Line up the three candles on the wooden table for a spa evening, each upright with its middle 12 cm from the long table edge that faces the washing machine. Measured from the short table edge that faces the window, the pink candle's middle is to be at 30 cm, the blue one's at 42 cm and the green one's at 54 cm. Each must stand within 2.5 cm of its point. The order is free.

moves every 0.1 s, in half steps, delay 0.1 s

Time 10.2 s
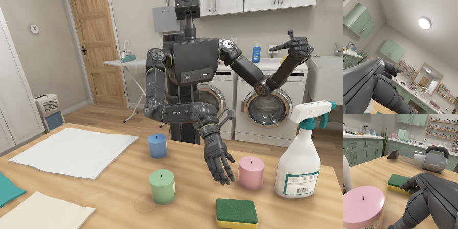C524 R531605372546584472468486406081t513484601i518580605m503585605r489585602l476583589e472587465 L588525435404500472474533591081t513510603i518411604m503411605r489410602l476412586e615587520

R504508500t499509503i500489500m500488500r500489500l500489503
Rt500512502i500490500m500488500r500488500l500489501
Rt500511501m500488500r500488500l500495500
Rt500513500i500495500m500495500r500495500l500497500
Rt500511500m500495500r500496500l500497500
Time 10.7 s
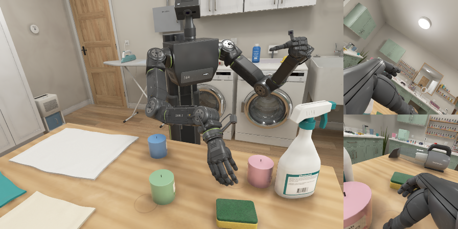C524 R532606372546584471467486406057t513498605i518567606m503568605r489568602l477569592e473587465 L588525435404500472474533591081t513510603i518411604m503411605r489410602l476412586e615587520

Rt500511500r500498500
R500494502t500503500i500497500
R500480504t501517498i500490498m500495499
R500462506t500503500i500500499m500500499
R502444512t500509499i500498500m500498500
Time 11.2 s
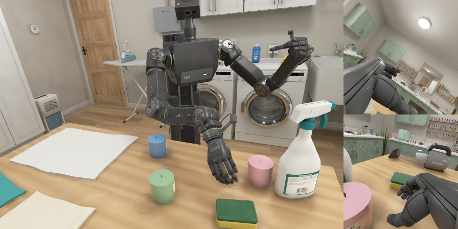C524 R532606372546584471468486406036t513513604i517561605m503563605r490564602l477566592e473587465 L588525435404500472474533591081t513510603i518411604m503411605r489410602l476412586e615587520

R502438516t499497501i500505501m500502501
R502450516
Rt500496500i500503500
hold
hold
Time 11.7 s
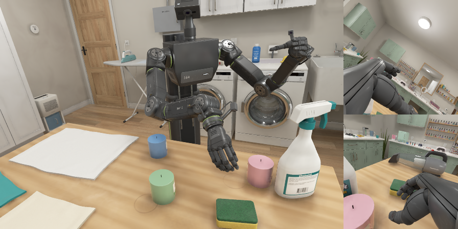C524 R533596374545584471467486407035t513515605i518563605m503563606r490564602l477566592e472585464 L588525435404500472474533591081t513510603i518411604m503411605r489410602l476412586e615587520

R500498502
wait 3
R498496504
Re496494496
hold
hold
